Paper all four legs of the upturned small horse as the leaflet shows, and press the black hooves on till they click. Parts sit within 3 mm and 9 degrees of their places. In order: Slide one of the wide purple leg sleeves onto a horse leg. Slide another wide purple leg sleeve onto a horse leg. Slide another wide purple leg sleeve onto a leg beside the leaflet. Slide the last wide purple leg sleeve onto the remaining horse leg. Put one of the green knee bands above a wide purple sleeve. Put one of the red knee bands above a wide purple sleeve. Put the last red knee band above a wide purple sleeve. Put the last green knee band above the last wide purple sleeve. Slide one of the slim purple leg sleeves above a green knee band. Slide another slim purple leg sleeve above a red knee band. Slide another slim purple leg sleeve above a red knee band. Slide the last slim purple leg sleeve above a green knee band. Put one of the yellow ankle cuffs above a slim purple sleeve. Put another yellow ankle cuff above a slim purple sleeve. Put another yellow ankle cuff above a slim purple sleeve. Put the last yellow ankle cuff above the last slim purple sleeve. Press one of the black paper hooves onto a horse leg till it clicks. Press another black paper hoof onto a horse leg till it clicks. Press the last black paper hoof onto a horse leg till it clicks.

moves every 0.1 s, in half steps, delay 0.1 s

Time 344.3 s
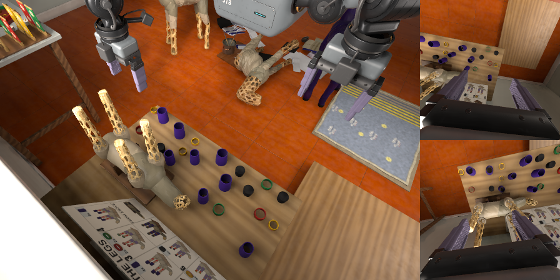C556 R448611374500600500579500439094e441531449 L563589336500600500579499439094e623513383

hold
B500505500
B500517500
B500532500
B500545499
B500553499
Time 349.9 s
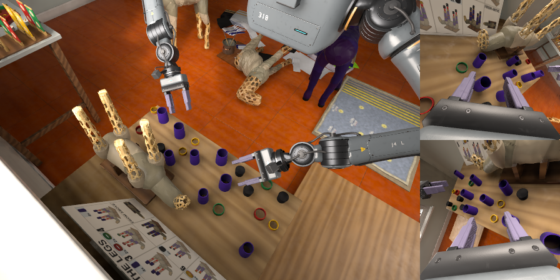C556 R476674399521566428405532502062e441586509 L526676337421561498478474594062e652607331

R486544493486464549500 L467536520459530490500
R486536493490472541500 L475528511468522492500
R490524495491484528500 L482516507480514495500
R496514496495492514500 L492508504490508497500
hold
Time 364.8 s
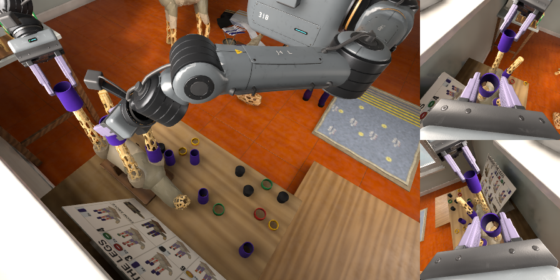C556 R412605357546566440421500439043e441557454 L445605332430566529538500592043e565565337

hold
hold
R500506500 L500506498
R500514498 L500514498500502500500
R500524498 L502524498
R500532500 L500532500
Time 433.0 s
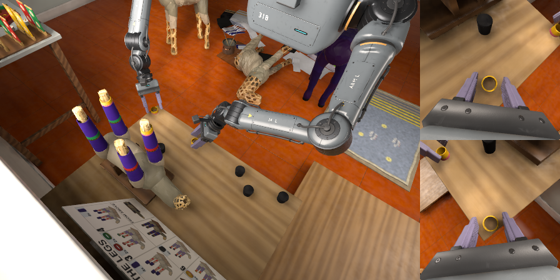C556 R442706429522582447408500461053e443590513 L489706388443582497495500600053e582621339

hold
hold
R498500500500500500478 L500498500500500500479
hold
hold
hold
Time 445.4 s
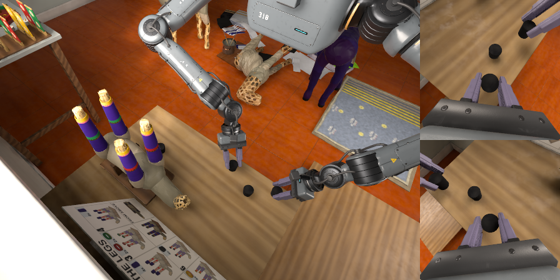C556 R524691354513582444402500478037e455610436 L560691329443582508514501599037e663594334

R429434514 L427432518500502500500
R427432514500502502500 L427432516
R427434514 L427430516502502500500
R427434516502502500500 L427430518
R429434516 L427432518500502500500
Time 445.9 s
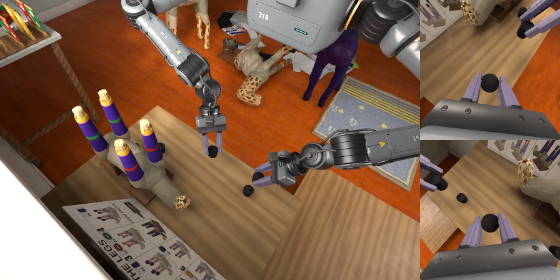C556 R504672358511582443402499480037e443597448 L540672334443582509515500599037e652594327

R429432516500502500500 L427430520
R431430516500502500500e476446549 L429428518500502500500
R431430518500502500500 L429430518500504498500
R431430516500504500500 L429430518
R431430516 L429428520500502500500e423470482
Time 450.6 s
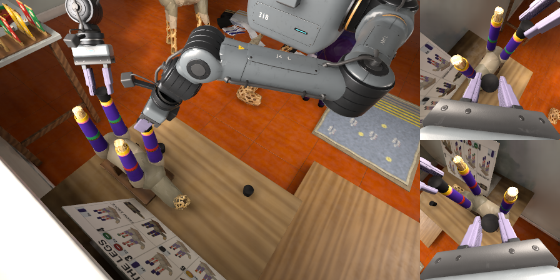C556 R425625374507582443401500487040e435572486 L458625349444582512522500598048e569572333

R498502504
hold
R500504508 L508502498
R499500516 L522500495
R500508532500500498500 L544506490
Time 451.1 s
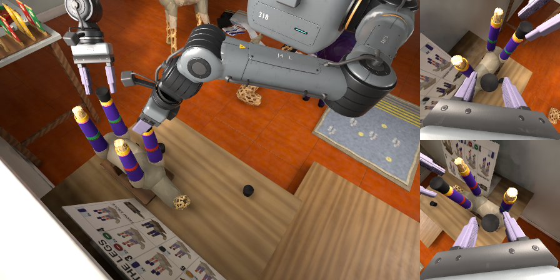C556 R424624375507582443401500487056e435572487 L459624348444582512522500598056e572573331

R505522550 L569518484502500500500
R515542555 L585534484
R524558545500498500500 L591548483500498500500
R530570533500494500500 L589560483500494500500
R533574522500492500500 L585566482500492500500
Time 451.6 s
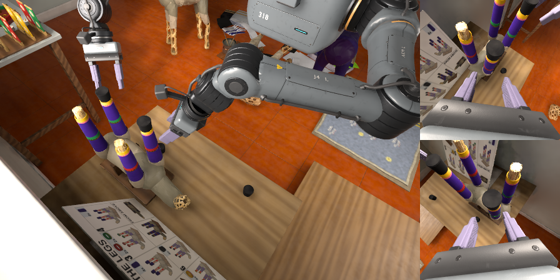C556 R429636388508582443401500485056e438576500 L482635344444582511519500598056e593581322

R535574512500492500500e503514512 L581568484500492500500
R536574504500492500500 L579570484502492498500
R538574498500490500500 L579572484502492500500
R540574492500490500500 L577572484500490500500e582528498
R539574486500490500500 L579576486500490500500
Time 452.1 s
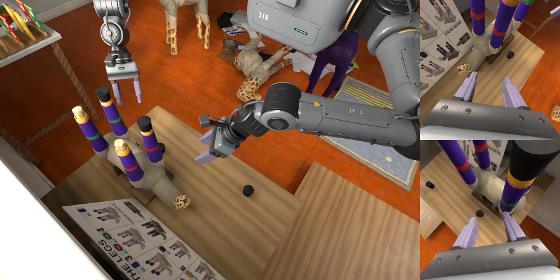C556 R438655389513582444402500478056e438582499 L502652340443582507512500599056e616591319

R539572480500488500500 L577574486500490500500
R537570474500488500500 L577576484500490500500
R537570472500490500500 L575576484500490500500
R537570472500492500500e495524450 L575576486500492500500
R535570472500492500500e500528452 L573578486500492500500
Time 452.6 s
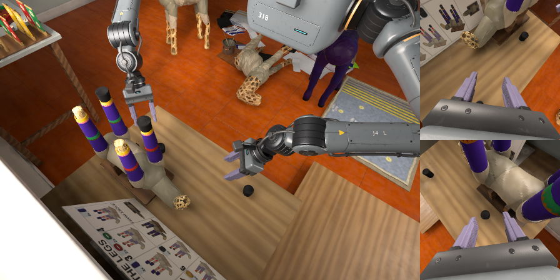C556 R450677382519582446406500467056e436589488 L526675336443582501502500600056e637599323

R529568473500492500500e502532454 L567578487500492500500
R527566477500494500500 L559572487500494500500
R519554483500496500500 L548560492500496500500
R512534491 L530540494
R506518498498498500500 L516524497
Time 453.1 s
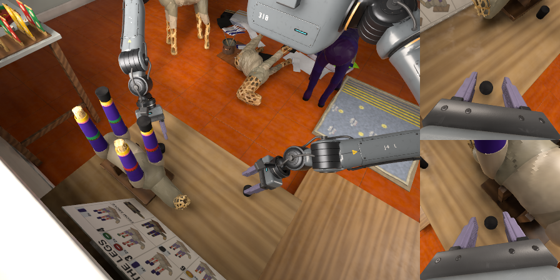C556 R456692376522582447407501463056e437597478 L540692333443582498497500600056e648603328

R500508500
hold
hold
hold
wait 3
L498500500
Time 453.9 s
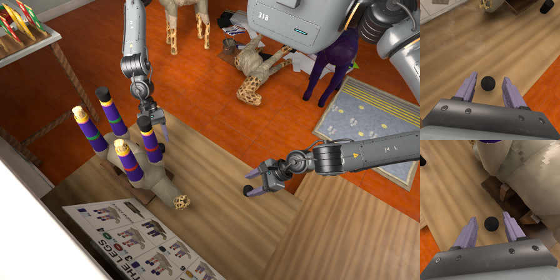C556 R456693376522582447408500462056e437598478 L541693333443582498497500600056e648603328

hold
hold
hold
R500514500 L502516500500498500500
R500530502502500502500 L502530500
R502540504 L502538502500498500500
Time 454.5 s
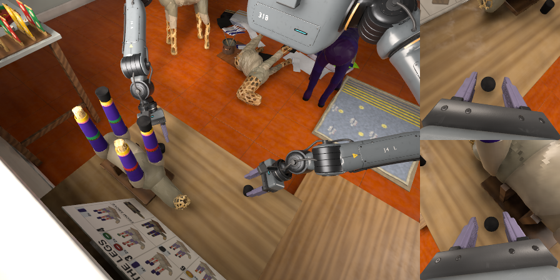C556 R456695376522582447408500462056e438599477 L541696333443582498496500600056e648605329

R500538500 L502538500
R500528500 L502530500
R500516500 L500518500
R500508500
hold
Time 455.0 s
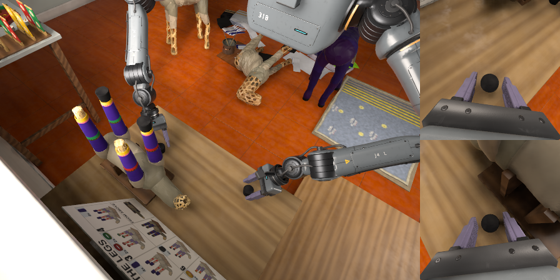C556 R456703376522582448408500462056e439602475 L541703333443582498495500600056e646608329

R500500500
R500500500500502500477 L500500500500500500477
hold
hold
hold
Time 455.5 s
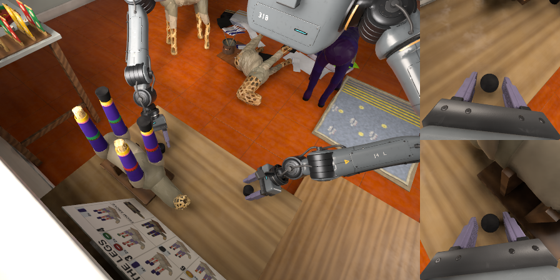C556 R456703376521582447407500463045e439603475 L541703333443582498495500600049e646608329

hold
hold
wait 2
R500488498 L492488498
R500472494 L480474499
R497448488 L462452500
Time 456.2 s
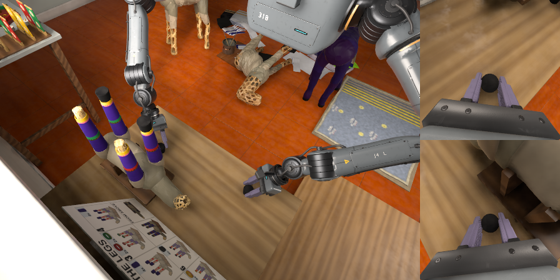C556 R456701376521582447407500463037e438601475 L540701333443582497495500600037e645607329

R497428486500498500500 L446434499e465480482
R499414484 L434422497498502500500e455472476
R501410482500498500500 L430420498e449478479
R505408482500498498500 L430418500500502500500e445480481
R505408484500498498500 L430418500e439476481
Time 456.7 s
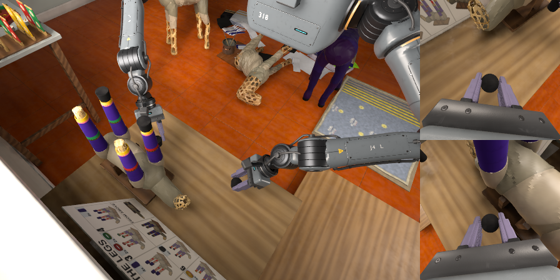C556 R456680372522582447408500462037e436591477 L524682333442582497496501600037e633602323

R503408484500496500500 L430418500500502500500
R501408484 L430418500500504500500
R497408484500498500500 L430418500
R491410484500498500500e495458490 L430420500500502498500
R483412485500496500500e495454490 L428420502500502498500
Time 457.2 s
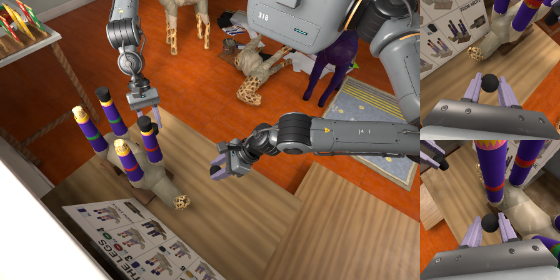C556 R456655368523582447409500460037e435581477 L505660332442582499499500600037e615593320

R473412485500496500500 L426418502500502500500
R465418486 L428422502500504500500
R459420484500496498500 L428422502
R447426485 L426422502500502500500
R437432485500498500500 L424424502500502500500
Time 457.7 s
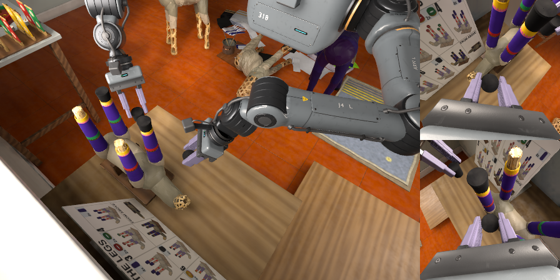C556 R446629363525582448410500456037e435571474 L482636332443582501501500600037e595582321

R431440485500498502500 L422428502500502500500
R425448486500496502500 L418432502
R419458486 L414436502498502502500
R417466486500498500500 L410444501
R419478486 L412462496500502500500
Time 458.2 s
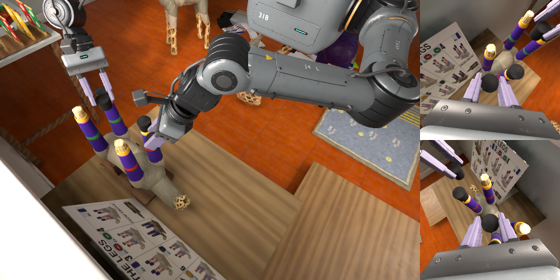C556 R427617360527582449411500454037e438563463 L462619333442582502503500600037e572570332

R427490488 L418476494
R445496491 L440488495
R466500496 L464498496
R486502497 L484502497
R496500498
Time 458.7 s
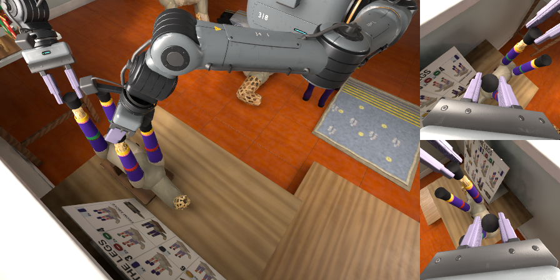C556 R412614357527582449411500454037e441560452 L445614332443582502504500600037e556565345

hold
hold
hold
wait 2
L502502498
hold
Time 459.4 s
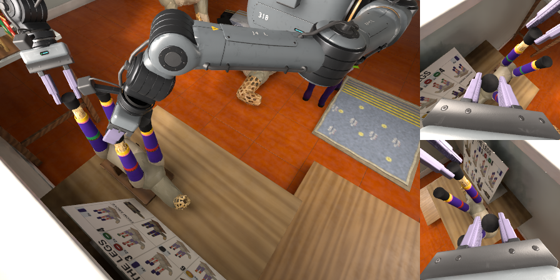C556 R412614357526582449411500454037e441560452 L445615331443582502504500600037e557565344

hold
hold
R500506500 L498506500
R500512500 L496512502
R500520502 L498522502
R500528502 L500528500
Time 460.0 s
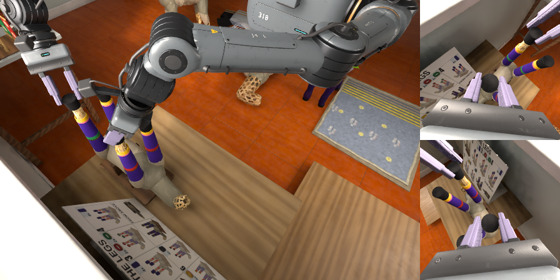C556 R412616357526582449411500454037e441561452 L445616332443582502504500600037e556566344

R500534500 L500532500
R500534500 L500530500
R500528500 L500526500
R500522500 L500520500
R500516500 L500516500
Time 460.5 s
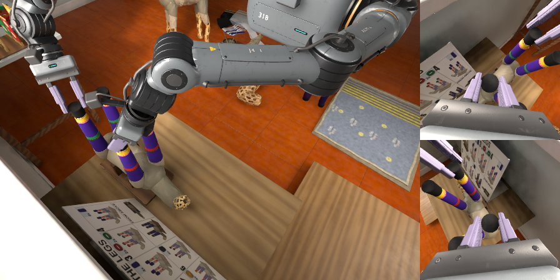C556 R412624357527582449411500454037e440565453 L445624331443582502504500600037e557571343

R500514500 L500514502
L500514502
R500514500
hold
hold
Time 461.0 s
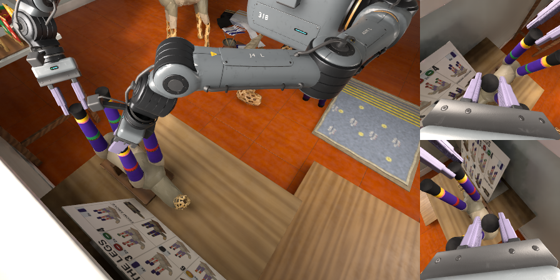C556 R412625357527581448411500454038e439566454 L445625331442581502504501600037e558571343

R500506500 L500506502
R500500500 L500500502
R500496500 L500496502
R500494500 L500494502
hold
hold
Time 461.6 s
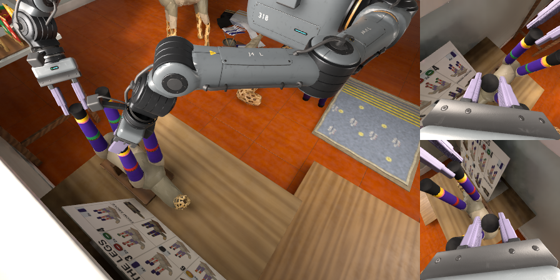C556 R412625357526582449411500454038e440565453 L445625331443582502504501600037e557571343

R500492500500498500522 L500494502500502500523
hold
hold
R498494500
hold
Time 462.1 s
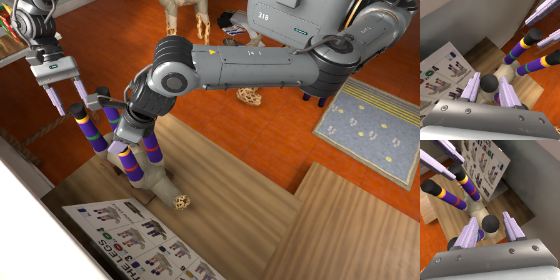C556 R412624357527582449412500453060e440564453 L445624332443582502505501600060e557570343

hold
R498498504 L504496500
R493492514 L514490499502500500500
R485480529 L532478498
R476468545 L552466495
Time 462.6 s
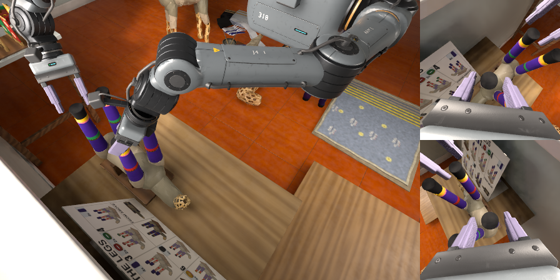C556 R410621362527582449412500453060e439563455 L450621331443582503505500600060e561570340

R471458558 L566458495
R467454566 L572454496
R467456566e500464538 L572454496
R471458560e504462532 L568458497
R476466547e505470522 L554468497
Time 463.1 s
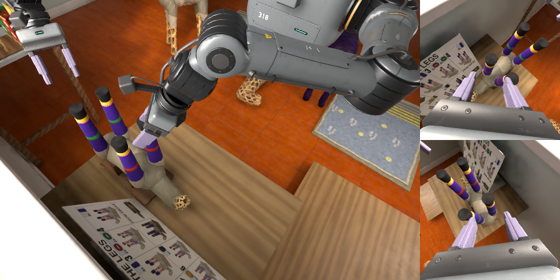C556 R401609378527582449411500453060e439555465 L468609330442582502505500600060e579566328

R484478531e505480512 L536480498
R491488516e502488506 L518488499
L506494500
hold
R500500500
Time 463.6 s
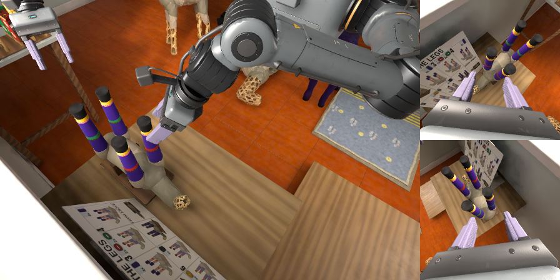C556 R399607381527582449412500453060e439552466 L472606330442582503505500600060e583565326

hold
hold
hold
hold
hold
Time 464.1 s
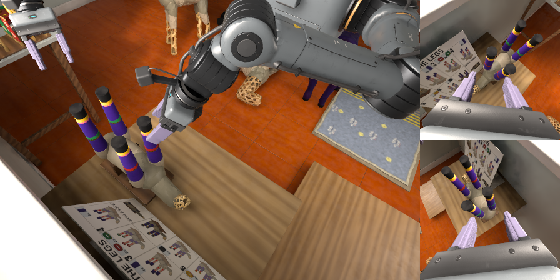C556 R399607381527582449412500453060e440552466 L472607330443582503505500600060e583565326

hold
hold
hold
hold
hold
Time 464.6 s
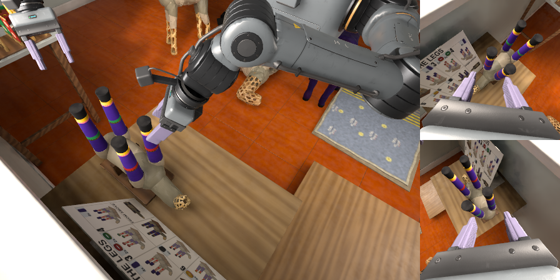C556 R399607381527582449412500453060e440552466 L472607330443582503505500600060e583565326

done
